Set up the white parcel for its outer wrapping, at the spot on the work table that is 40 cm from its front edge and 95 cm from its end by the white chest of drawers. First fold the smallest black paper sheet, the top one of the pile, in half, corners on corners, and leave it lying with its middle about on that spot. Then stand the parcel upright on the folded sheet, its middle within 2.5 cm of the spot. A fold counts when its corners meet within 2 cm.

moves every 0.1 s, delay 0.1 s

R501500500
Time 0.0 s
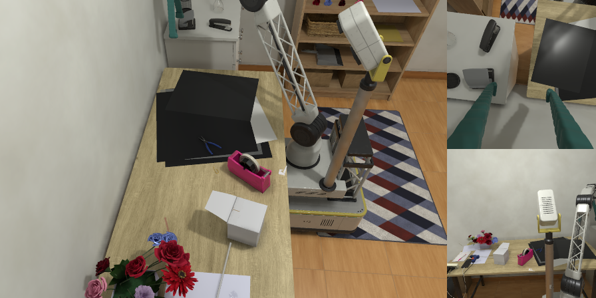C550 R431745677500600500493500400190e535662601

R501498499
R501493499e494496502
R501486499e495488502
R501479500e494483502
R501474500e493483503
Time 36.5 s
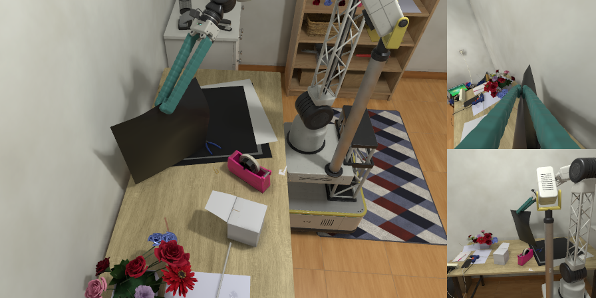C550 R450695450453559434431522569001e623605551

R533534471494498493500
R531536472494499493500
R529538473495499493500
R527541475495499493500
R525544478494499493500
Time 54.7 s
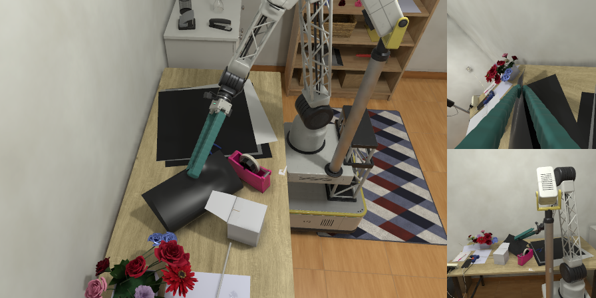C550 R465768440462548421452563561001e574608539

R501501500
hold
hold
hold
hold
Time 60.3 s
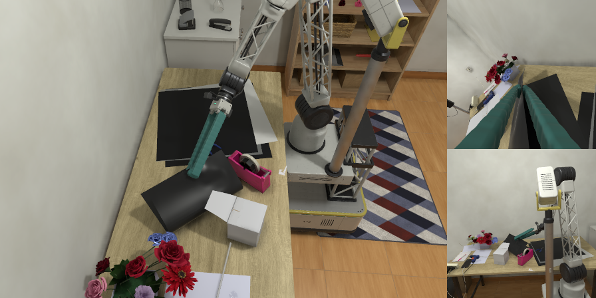C550 R465768440462548421452563561001e573608539

hold
hold
hold
hold
hold
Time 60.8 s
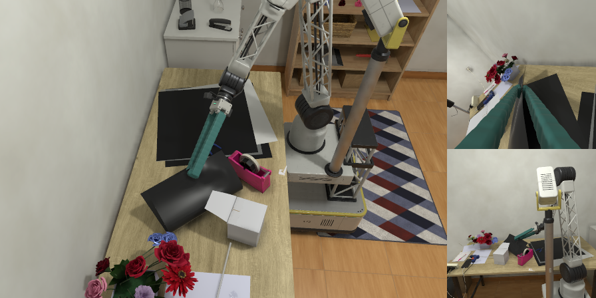C550 R465768440462548421452563561001e573608539

hold
hold
hold
hold
hold
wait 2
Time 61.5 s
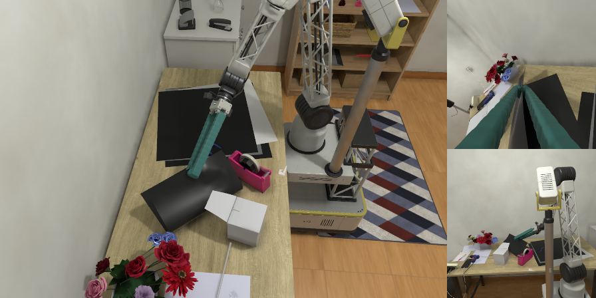C550 R465768440462548421452563561001e573608539

hold
hold
hold
hold
hold
hold
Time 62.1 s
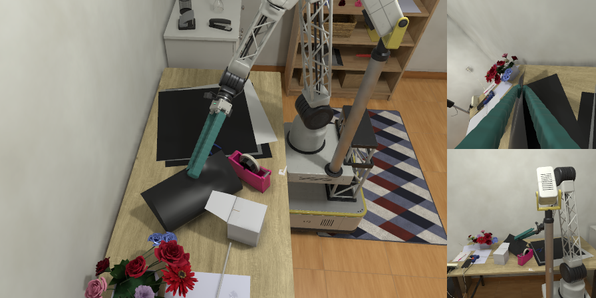C550 R465768440462548421452563561001e573608539

hold
hold
hold
hold
hold
hold
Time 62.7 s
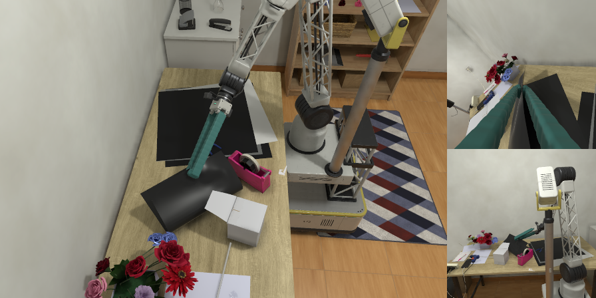C550 R465768440462548421452563561001e573608539

hold
hold
hold
hold
hold
hold
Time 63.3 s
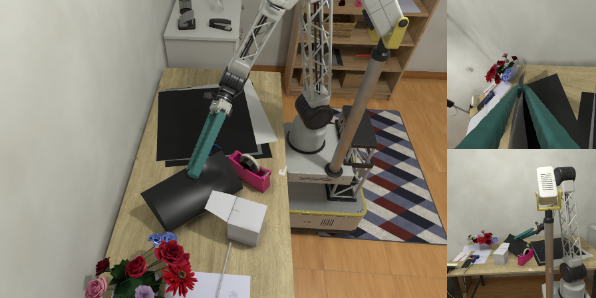C550 R465768440462548421452563561001e573608539

hold
hold
hold
hold
hold
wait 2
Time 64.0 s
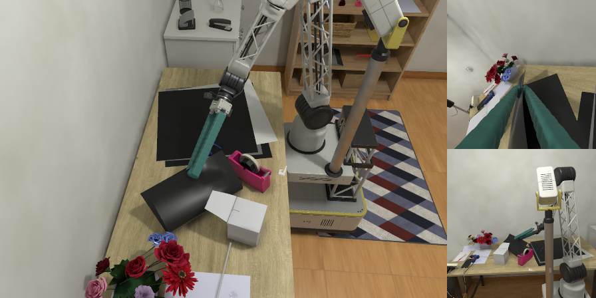C550 R465768440462548421452563561001e573608539

hold
hold
hold
hold
hold
hold
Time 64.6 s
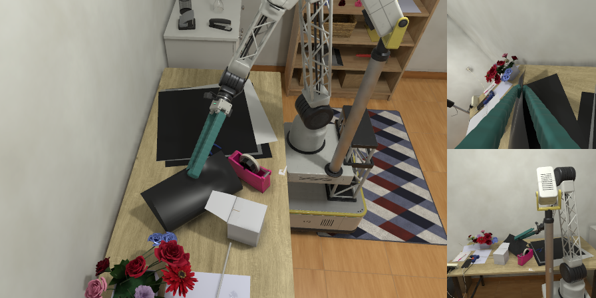C550 R465768440462548421452563561001e573608539

hold
hold
hold
hold
hold
hold
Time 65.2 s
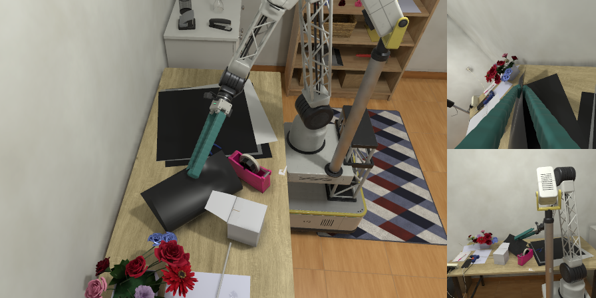C550 R465768440462548421452563561001e573608539

hold
hold
hold
hold
hold
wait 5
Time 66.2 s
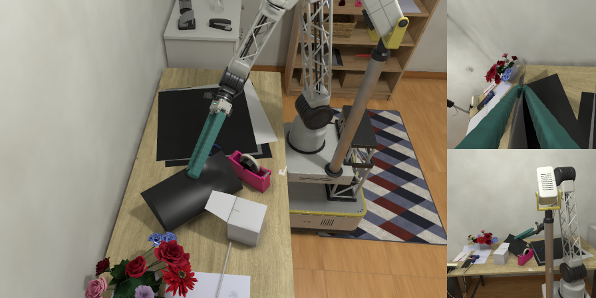C550 R465768440462548421452563561001e573608539

hold
hold
hold
hold
hold
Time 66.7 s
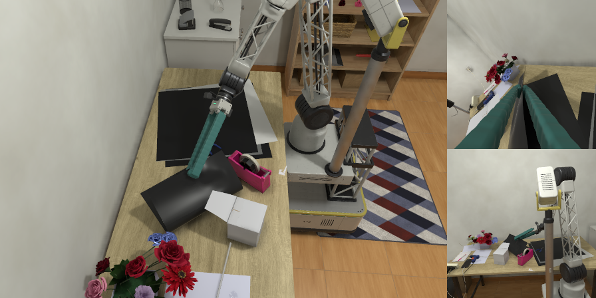C550 R465768440462548421452563561001e573608539

hold
hold
hold
hold
hold
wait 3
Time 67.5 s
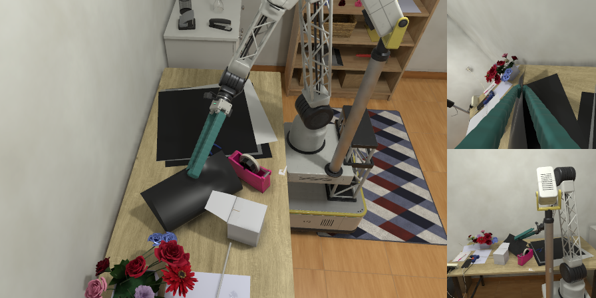C550 R465768440462548421452563561001e573608539

hold
hold
hold
hold
hold
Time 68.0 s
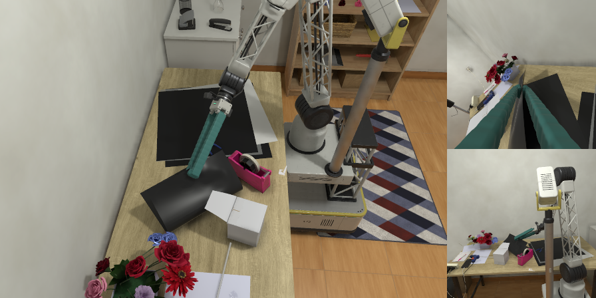C550 R465768440462548421452563561001e573608539

hold
hold
hold
hold
hold
hold
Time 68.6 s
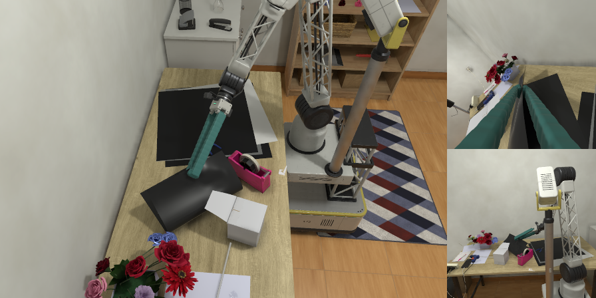C550 R465768440462548421452563561001e573608539

hold
hold
hold
R497506504497500498500
R493512509494500495500
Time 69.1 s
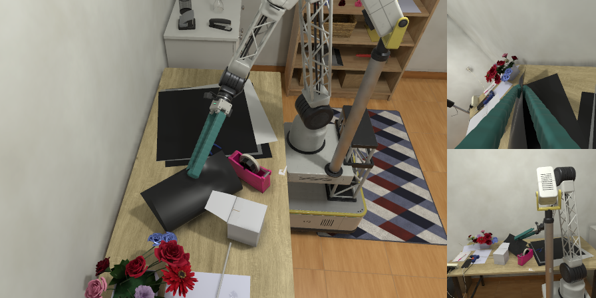C550 R465768440462548421452563561001e573608539

R488518513491500492500
R487520516489500491500
R485522517488501490500
R486521517488501490500
R486520517488500490500
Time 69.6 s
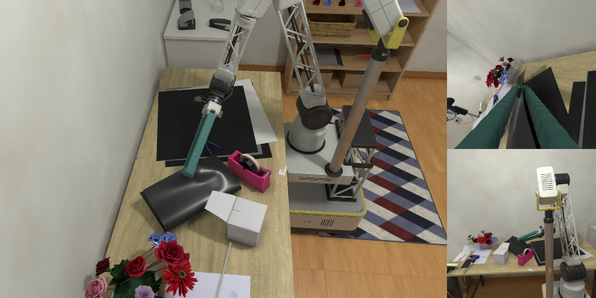C550 R458779449468537413465581547001e538619543

R487519518488500491500
R486519520487500491500
R483519524487500491500
R479519527489500492500
R482516525492500495500
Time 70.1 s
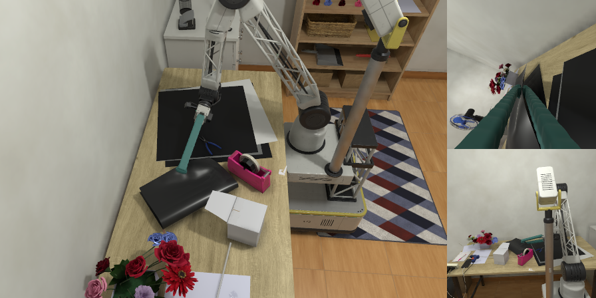C550 R450788459473524407479593530001e510634554

R487511518495500497500
R494505509
hold
hold
R501500500500501500500
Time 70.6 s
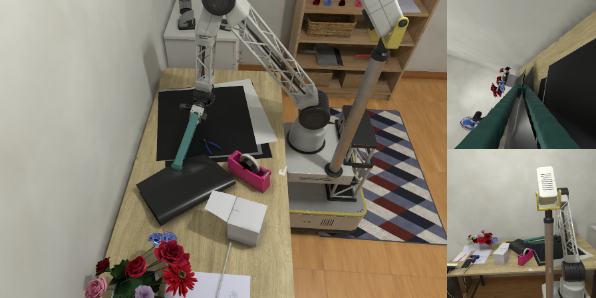C550 R445792466474519405482596523001e496645563

hold
hold
hold
hold
hold
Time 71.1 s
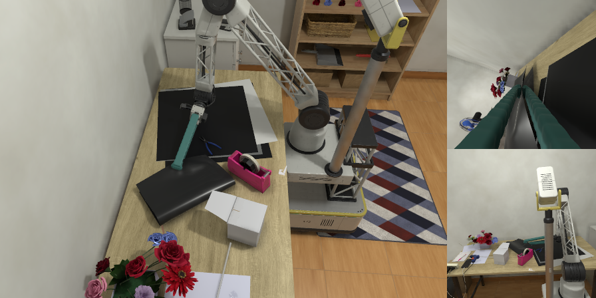C550 R445792466474518405483596523001e496645563

hold
hold
hold
hold
hold
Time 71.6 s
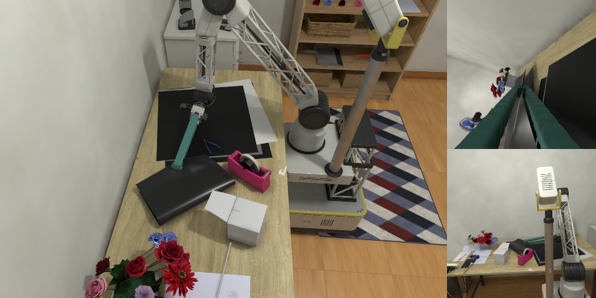C550 R445792466474518405483596523001e496645563

hold
hold
hold
hold
hold
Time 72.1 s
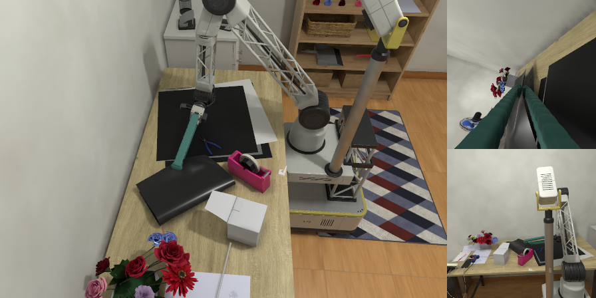C550 R445792466474518405483596523001e496645563

hold
hold
hold
hold
hold
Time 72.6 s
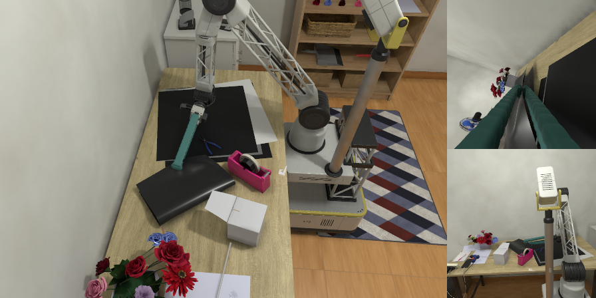C550 R445792466474518405483596523001e496645563

hold
hold
hold
hold
hold
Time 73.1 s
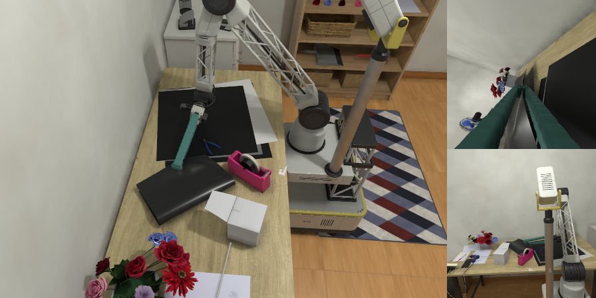C550 R445792466474518405483596523001e496645563

hold
hold
hold
hold
hold
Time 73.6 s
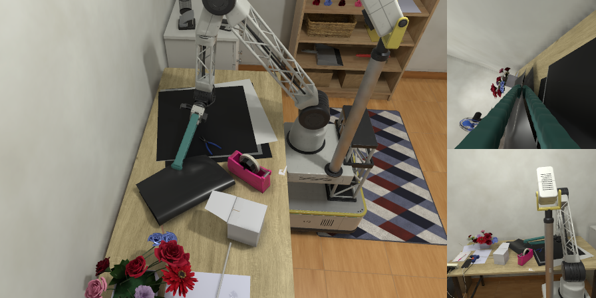C550 R445792466474518405483596523001e496645563

hold
hold
hold
hold
hold
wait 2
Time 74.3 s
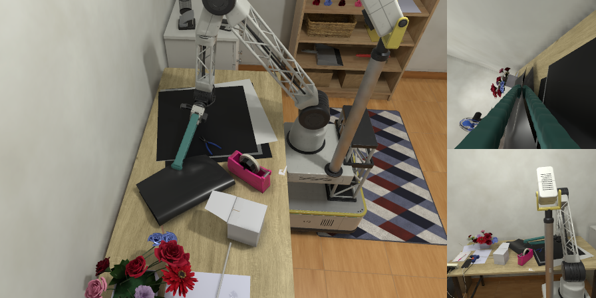C550 R445792466474518405483596523001e496645563

hold
hold
hold
hold
hold
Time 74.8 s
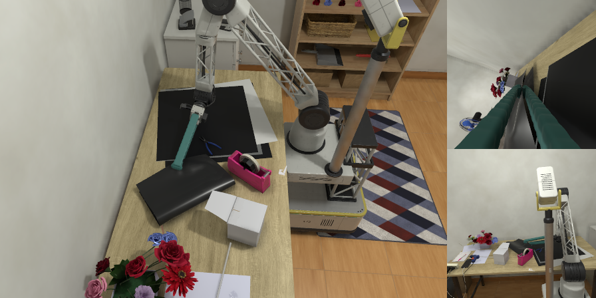C550 R445792466474518405483596523001e496645563

hold
hold
hold
hold
hold
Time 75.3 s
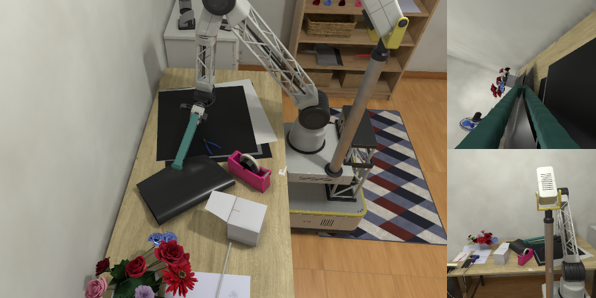C550 R445792466474518405483596523001e496645563

hold
hold
hold
hold
hold
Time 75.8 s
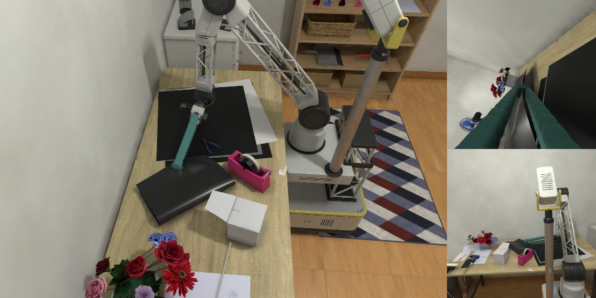C550 R445792466474518405483596523001e496645563

hold
hold
hold
hold
hold
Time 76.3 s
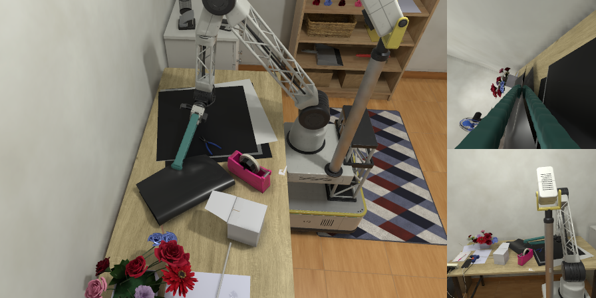C550 R445792466474518405483596523001e496645563

hold
hold
hold
hold
hold
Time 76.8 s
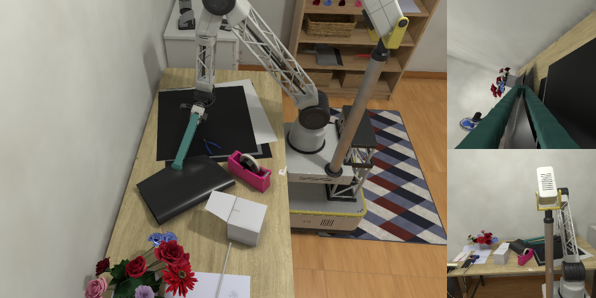C550 R445792466474518405483596523001e496645563

hold
hold
hold
hold
hold
